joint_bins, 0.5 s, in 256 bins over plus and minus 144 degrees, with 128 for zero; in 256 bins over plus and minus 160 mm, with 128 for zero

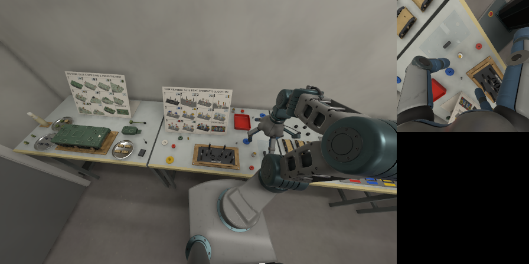R joints 59 -46 -19 141 0 58 -98, 348 -188 181, -1 0 -100, 9 100 0, 87, tips 0 -51 158, 124 0 138, 0 55 158, -124 0 138. Torso joints 574. Base. Camera 12 158 755, 58 -4 -82, -7 -100 0

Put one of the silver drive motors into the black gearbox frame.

140 114 149 128 128 107 132 68 128 144 128 128 128 128 128 113 128 128 128 128 128 128 128 128
